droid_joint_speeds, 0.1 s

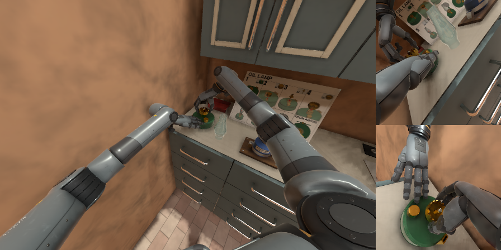R joints 59 46 -27 55 87 -82 -54, 702 -301 93, 0 0 -100, 44 90 0, 52, tips 16 12 124, 27 80 125, 6 81 125, -13 40 66. L joints 61 10 -50 68 67 -56 -20, 619 -168 25, 5 -12 -99, -27 95 -13, 29, tips 58 -103 74, 34 -145 95, 6 -153 101, -22 -144 97. Torso joints 646. Base. Head -17 41. Camera 128 -24 529, 72 -22 -66, -30 -96 0

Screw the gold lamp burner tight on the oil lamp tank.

[-0.70, 0.39, -0.01, 1.38, -0.81, 0.85, 2.33, 0.61, 0.008, 0.047, -0.009, 0.000, 0.000, 0.000, 0.000, 0.000, 0.000, 0.000, 0.000, 0.000, 0.00, 0.00, 0.00, -0.01, 0.00, 0.00, 0.00, 0.85, 0.000, 0.000, 0.000, 0.000, 0.000, 0.000, 0.000, 0.000, 0.000, 0.000, 0.000, 0.000, 0.000, 0.000, 0.000, 0.00, 0.00, 0.00]
